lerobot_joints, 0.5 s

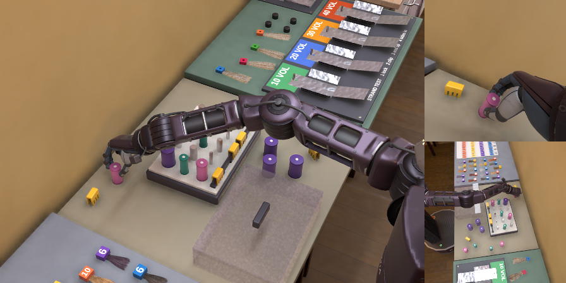R joints 92 33 -113 50 70 -34 69, 734 -275 45, 27 16 -95, 87 -46 17, 25, tips 13 18 104, 20 56 106, 6 55 106, -8 33 56, -18 33 50. Torso joints 549. Base. Camera 319 590 1049, 14 -70 -70, -98 -19 -1
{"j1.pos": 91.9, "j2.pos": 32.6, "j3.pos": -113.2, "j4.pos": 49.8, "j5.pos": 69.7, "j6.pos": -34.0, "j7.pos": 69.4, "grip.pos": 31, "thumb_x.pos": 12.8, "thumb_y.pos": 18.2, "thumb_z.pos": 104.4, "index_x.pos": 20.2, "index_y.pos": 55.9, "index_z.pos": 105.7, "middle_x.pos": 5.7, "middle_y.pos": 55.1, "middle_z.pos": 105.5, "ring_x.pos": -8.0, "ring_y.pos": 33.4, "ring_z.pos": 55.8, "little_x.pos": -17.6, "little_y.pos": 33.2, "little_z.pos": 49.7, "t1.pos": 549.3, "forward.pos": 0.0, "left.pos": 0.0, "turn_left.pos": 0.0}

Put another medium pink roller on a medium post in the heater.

{"j1.pos": 97.8, "j2.pos": 37.4, "j3.pos": -116.0, "j4.pos": 58.2, "j5.pos": 69.5, "j6.pos": -36.4, "j7.pos": 71.5, "grip.pos": 10, "thumb_x.pos": 13.8, "thumb_y.pos": 32.2, "thumb_z.pos": 101.4, "index_x.pos": 19.2, "index_y.pos": 49.8, "index_z.pos": 104.3, "middle_x.pos": 4.9, "middle_y.pos": 50.8, "middle_z.pos": 103.7, "ring_x.pos": -8.0, "ring_y.pos": 33.4, "ring_z.pos": 51.0, "little_x.pos": -17.7, "little_y.pos": 33.3, "little_z.pos": 46.2, "t1.pos": 549.9, "forward.pos": 0.0, "left.pos": 0.0, "turn_left.pos": 0.0}
